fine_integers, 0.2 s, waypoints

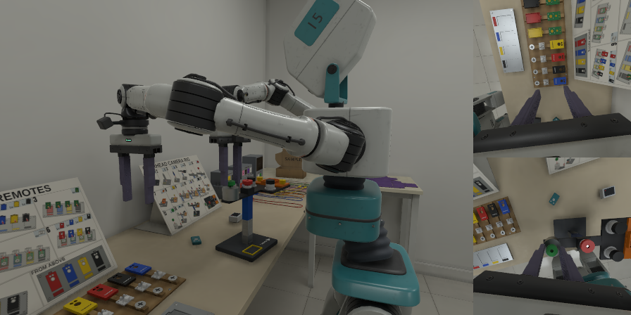R 365 90 253, 0 1 -100, -43 -90 -1, 38. L 530 310 237, 0 0 -100, 100 3 0, 60. Base. Camera 13 863 429, 39 -91 -12, -92 -39 0
36464,9011,25314,-30557,6876,-22,3799,52989,31048,23718,21831,22555,-62,6040,0,0,0

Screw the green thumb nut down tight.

36546,8993,25320,-31319,-174,12,3799,52985,31051,23673,21835,22560,-65,6040,-5,-1,-1
